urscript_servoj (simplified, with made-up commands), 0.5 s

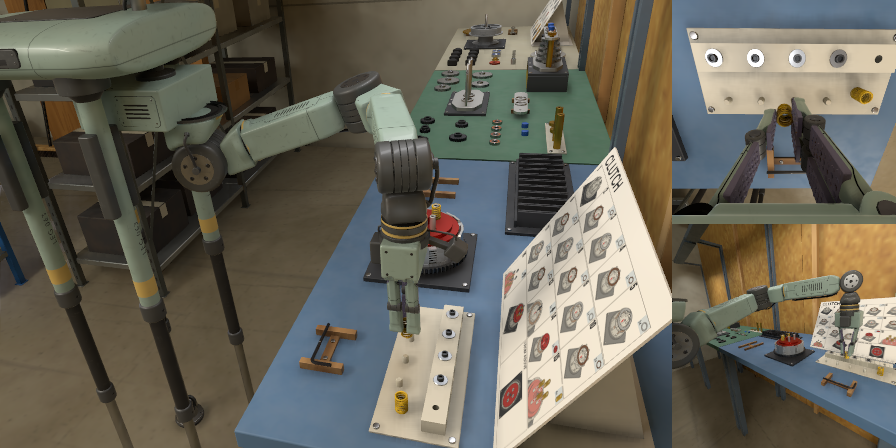R joints -14 108 90 86 72 91 -73, 708 -288 81, 0 -1 -100, 0 -100 1, 17. Torso joints 618. Base. Camera 834 -919 605, -29 82 -49, 95 29 -8
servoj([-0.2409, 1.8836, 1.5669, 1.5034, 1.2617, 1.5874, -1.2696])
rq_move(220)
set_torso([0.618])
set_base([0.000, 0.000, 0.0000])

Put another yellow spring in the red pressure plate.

servoj([-0.5387, 1.9365, 1.4340, 1.6358, 1.1948, 1.6715, -1.1446])
rq_move(230)
